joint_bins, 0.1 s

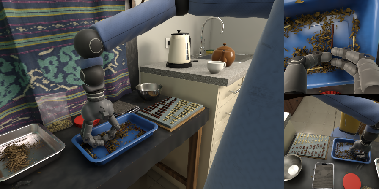R joints 100 0 -110 105 -69 5 103, 589 200 9, 0 0 -100, -3 100 0, 0, tips 0 -10 159, 15 8 160, -15 9 160. Torso joints 566. Base. Camera 49 311 385, 83 -45 -34, -49 -87 -4

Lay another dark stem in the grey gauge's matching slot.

131 132 131 131 126 131 125 0 128 128 128 128 128 128 128 128 128 128 128 128 128
